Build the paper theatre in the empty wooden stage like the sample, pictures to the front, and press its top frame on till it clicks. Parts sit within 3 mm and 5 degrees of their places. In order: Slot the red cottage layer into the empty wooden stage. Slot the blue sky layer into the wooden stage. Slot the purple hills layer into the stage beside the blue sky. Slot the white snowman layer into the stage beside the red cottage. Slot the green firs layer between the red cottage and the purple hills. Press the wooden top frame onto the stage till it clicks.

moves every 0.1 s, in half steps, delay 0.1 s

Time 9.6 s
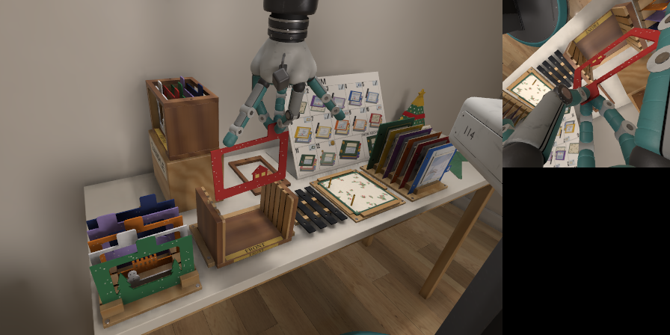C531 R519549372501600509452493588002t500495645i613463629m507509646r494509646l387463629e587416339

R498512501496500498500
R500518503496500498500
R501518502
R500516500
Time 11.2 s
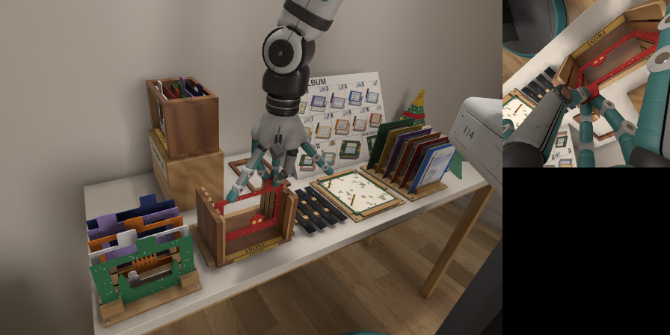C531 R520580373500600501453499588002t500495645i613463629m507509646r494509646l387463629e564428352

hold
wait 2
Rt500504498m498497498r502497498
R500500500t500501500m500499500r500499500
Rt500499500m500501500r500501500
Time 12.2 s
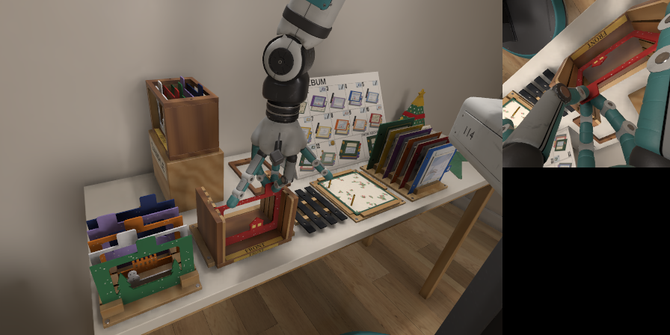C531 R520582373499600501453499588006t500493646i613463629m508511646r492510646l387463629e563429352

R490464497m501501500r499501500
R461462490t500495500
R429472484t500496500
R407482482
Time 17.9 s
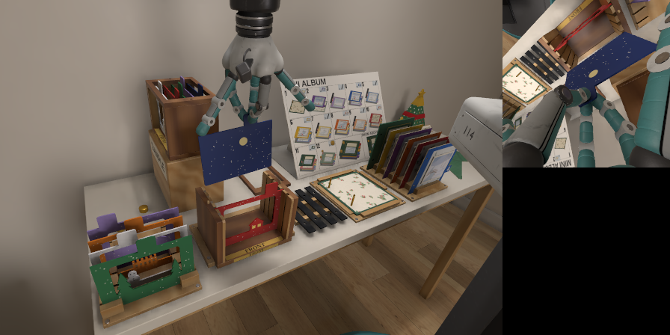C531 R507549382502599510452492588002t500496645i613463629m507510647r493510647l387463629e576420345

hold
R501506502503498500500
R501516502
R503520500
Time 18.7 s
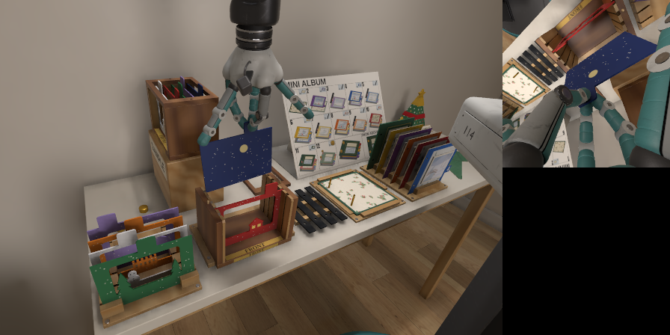C531 R507553383502599512452491587002t500496645i613463629m506510646r493510647l387463629e574421345

R504528502498500507500
R508540504496500508500
R511552504495500507500
R511568504495500504500
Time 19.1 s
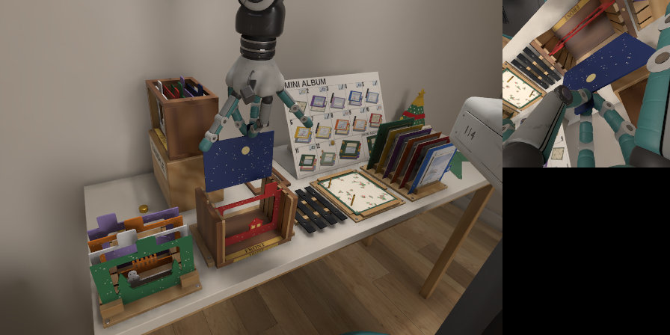C531 R507558383497599510452490587002t500497644i613463629m506511646r493510647l387463629e573422347

R511580504494500502500
R512586503494500499500
R510580503495500497500
R508562501
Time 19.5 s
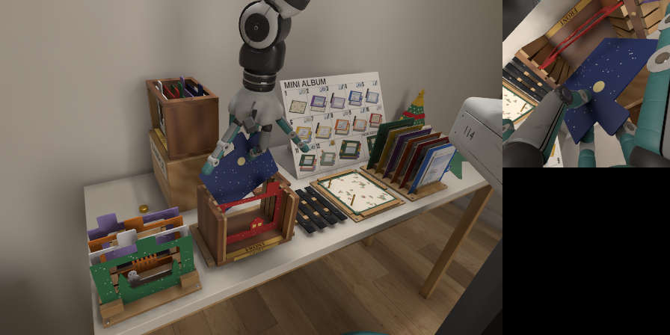C531 R508573384495600507452492587002t500498643i613463629m507511647r495511647l387463629e564428352

R506544501t500504498m497495498
R504532505
hold
hold
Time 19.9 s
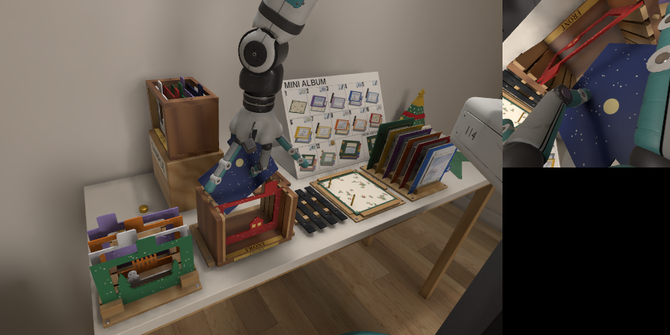C531 R509581383497600505452494588002t500497644i613463629m507510647r494510647l387463629e559433355

Rt500506496
Rm497496497
hold
hold
R502498503
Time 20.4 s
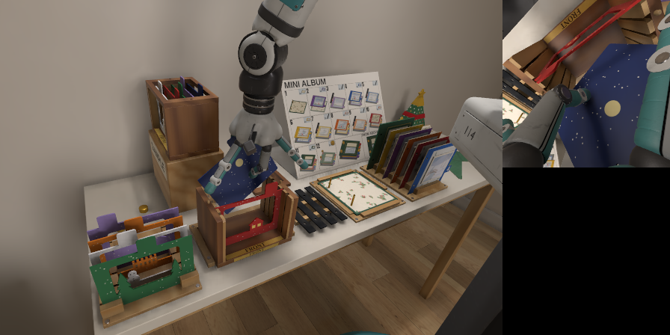C531 R509582383497600505452494588002t500496644i613463629m507510647r494510647l387463629e559433356

R502490503
R502484506496500498500
R502478506492502496500
R502480506492502496500t500505497
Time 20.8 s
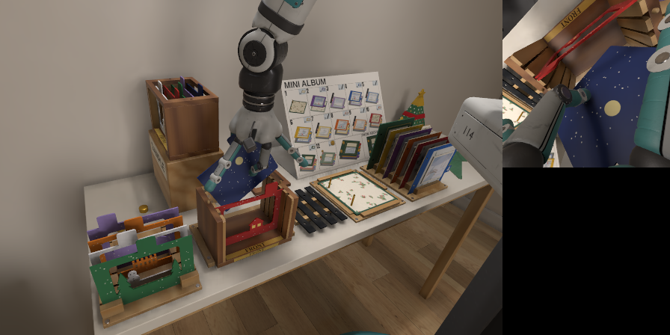C531 R509580384498600504452495588003t500496644i613463629m507511647r494510647l387463629e560433356

R501486504
R501492502499500498500
hold
Rt500504498
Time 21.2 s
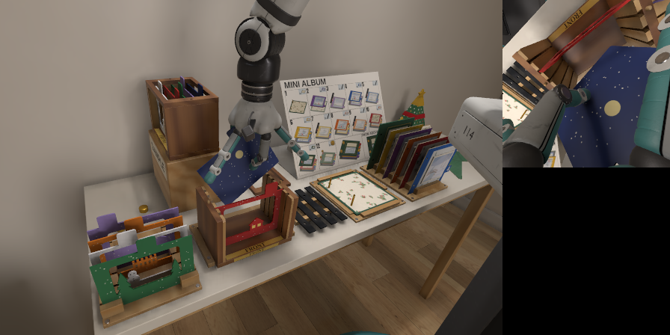C531 R509577385500600500453499588003t500496644i613463629m507511647r494510647l387463629e561432356

hold
hold
hold
R503502498504498502500
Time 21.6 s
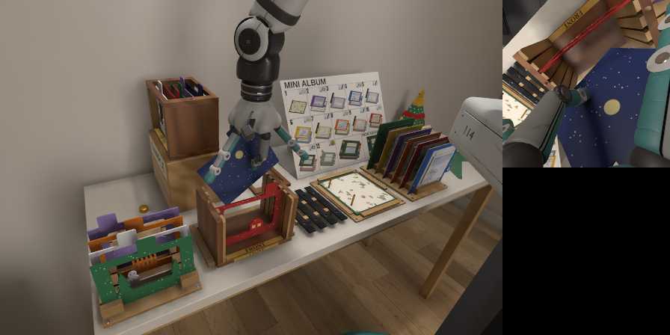C531 R509577385500600501453500588003t500496644i613463629m507511647r494510647l387463629e561432356

R502506496510498503500
R502506496512496503500
R500506497514496505500
R502506496514496505500
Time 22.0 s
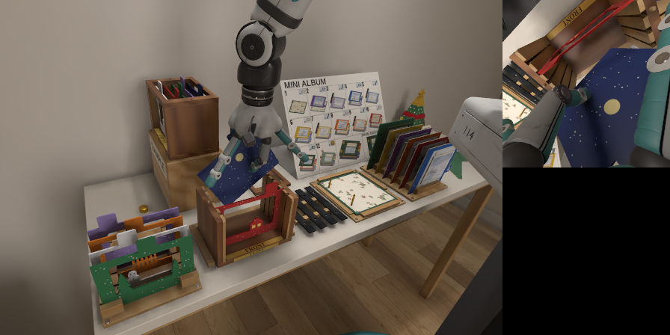C531 R509579384499600506451494587003t500496644i613463629m507511647r494510647l387463629e561432355

R502508496512496503500
R500508497
R502510499503500500500
R503512500
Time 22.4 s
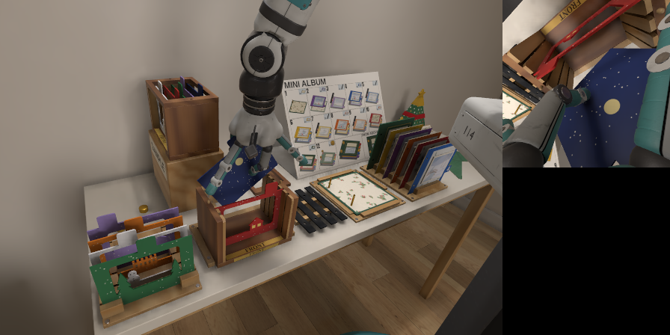C531 R508580384496599514449486585003t500496644i613463629m507511647r494510647l387463629e560432353

R503510500
R503506500
hold
hold
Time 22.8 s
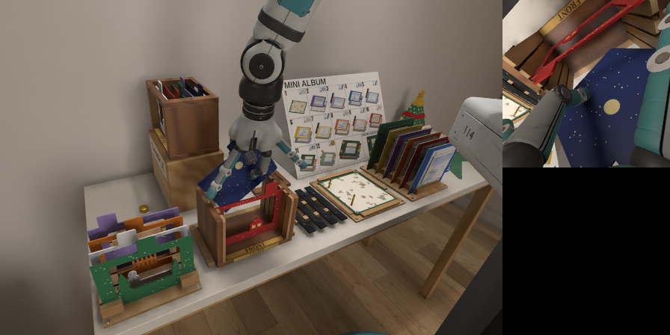C531 R508583384496599515449486585003t500496644i613463629m507511647r494510647l387463629e558433353

hold
Rt500502499m498498499r502496498
Rt500501500m499500500r500499500
Rt500499500m500501500r500501500
Rm501501500r500501500
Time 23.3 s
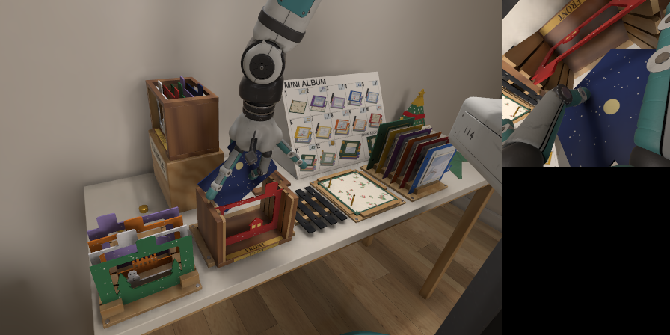C531 R509583384496599515449486585004t500495645i613463629m507511647r493511647l387463629e558433353

Rt500499499r499501499
Rt500498499m501501499
Rt500494500m503503499r497503499
Rt500491502
Rt500491502m502501500r498502500
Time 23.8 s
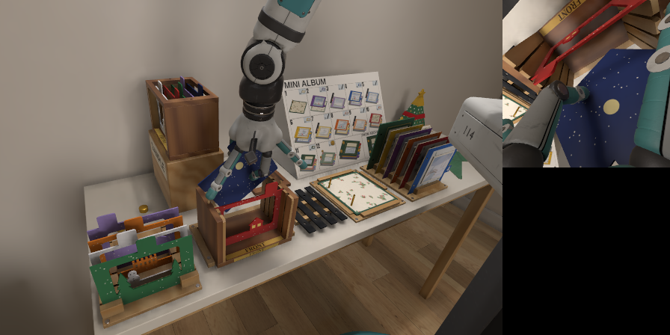C531 R508583384496599515449486585011t500491644i613463629m509513646r492513646l387463629e558433353

Rt500494502
hold
R501500502
R501498502
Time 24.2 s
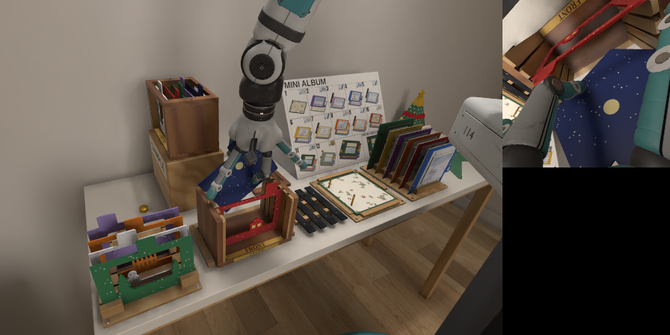C531 R508583384496599515449486585018t500484646i613463629m510514647r490514646l387463629e558433353

R501494502
R500486500500500497500
R498480501501500494500
R496478501503502488500
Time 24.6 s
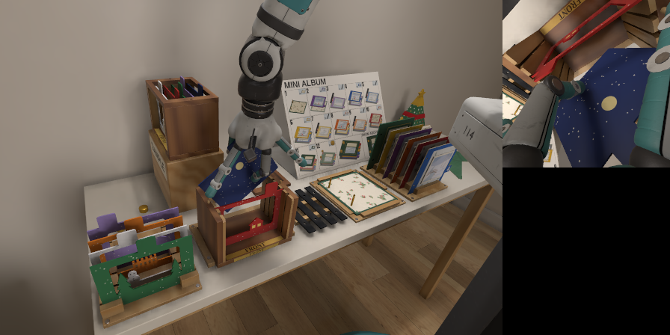C531 R508581384498599515449486585018t500484646i613463629m510514647r490514646l387463629e559433353

R493478501504504479500
R492478499505504473500
R490478497506504472500
R490478497508504471500
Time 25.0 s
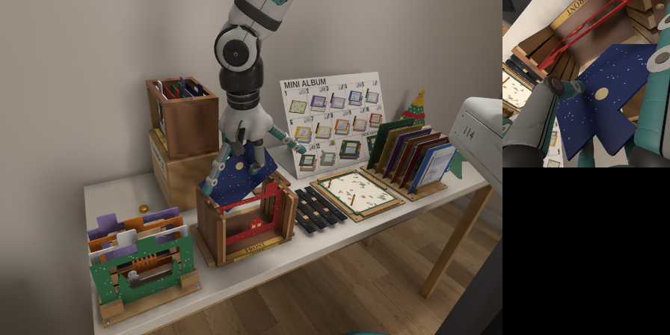C531 R507577384513598517450492586018t500484646i613463629m510514647r490514646l387463629e556434351

R490482497507504469500
R488482497505504471500
R486484496506504472500
R485482494506504472500
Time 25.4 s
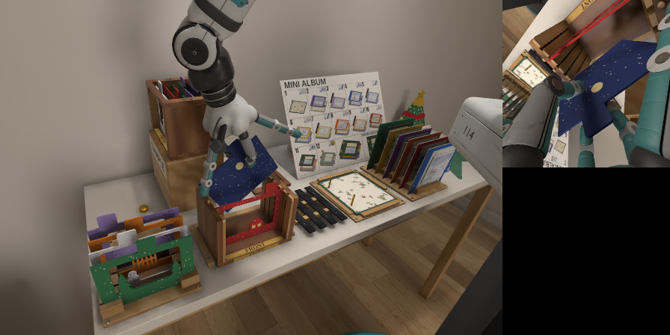C531 R504572383535591521451498587018t500484646i613463629m510514647r490514646l387463629e550439349

R485480494505504473500
R489484496502502480500
R496492498503502490500
hold
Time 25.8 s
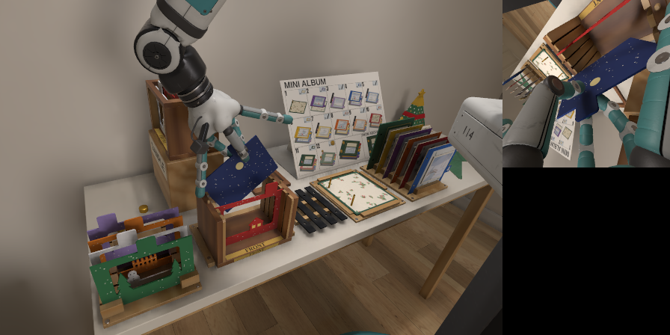C531 R502569382550584523453504588018t500484646i613463629m510514647r490514646l387463629e543446348

hold
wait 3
R504500502
hold
hold
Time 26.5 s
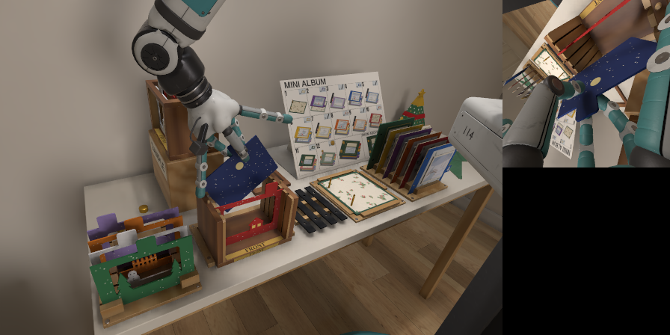C531 R502569382550583523453503588018t500484646i613463629m510514647r490514646l387463629e542447348

hold
R493486498t500502500m498498500r501498500
R487474493502500499500t500503498i499500501m498497498r502497498l501500501
R485472491503500498500t500501500i500501500m499499500r500499500l500501500
R488478491503500498500t500502499m499499499r501499499
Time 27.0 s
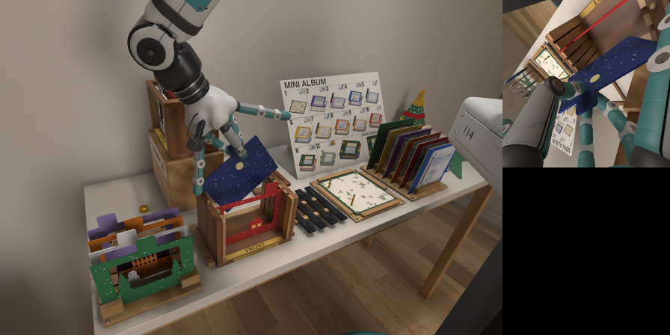C531 R500567382550583524453503588015t500485646i613463629m509513646r491513646l387463629e543446347

R493486498t500506497i498501502m496495497r503495497l502501502
Rt500499501i502499498m500500501r500500501l498499498
Rt500500501i502499498m500499500r500499500l498499498
Rt500504498i500499500m498497498r503497498l500499500
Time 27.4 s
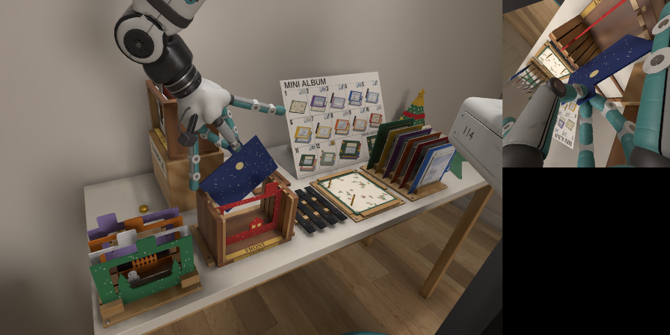C531 R498564380551582525453502588008t500489644i610465632m507510645r492510645l390465632e542446346

Rt500506499i502499498m497496499r503497499l498499498
Rt500507499r503497500
Rt500507499m497497500r503497500
Rt500507498i501500499m496496498r503496498l499500499
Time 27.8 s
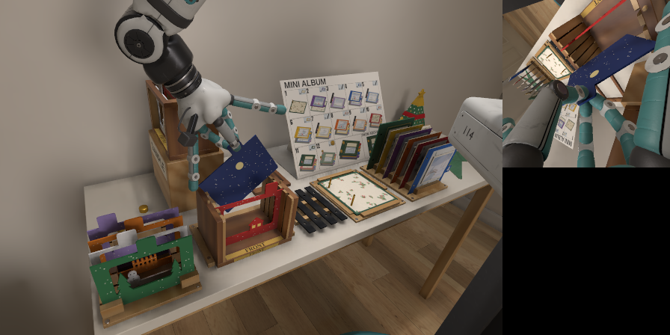C531 R498564381551582525454502589004t500492645i612463630m507508645r493509645l388463630e542446346

Rt500507498m495495497r504495497
Rt500508496r505494496
Rt500508496
hold
Rm495494496
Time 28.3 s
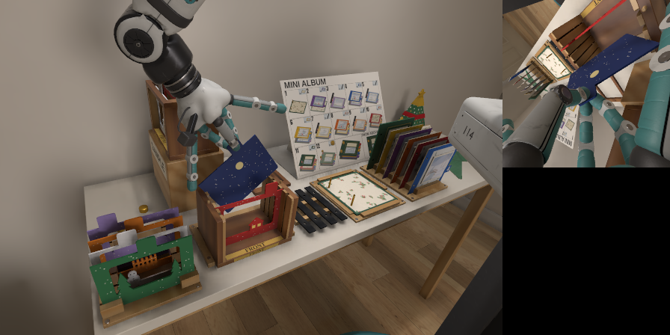C531 R498564380551582525453502588002t500495646i613463629m506509646r494509646l387463629e542446346

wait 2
R504492502
R506482501
R511466501499498508500
R517454502496498518500
R522446506491500525500
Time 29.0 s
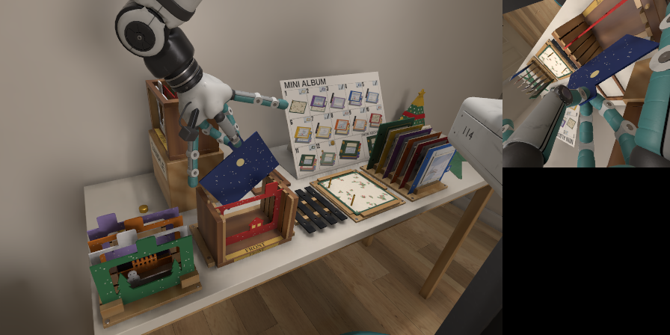C531 R499560380550583525453502588002t500495646i613463629m506509646r494509646l387463629e545443346

R522446508487500525500
R520452512485500527500
R523460513485500530500
R523468513483500531500
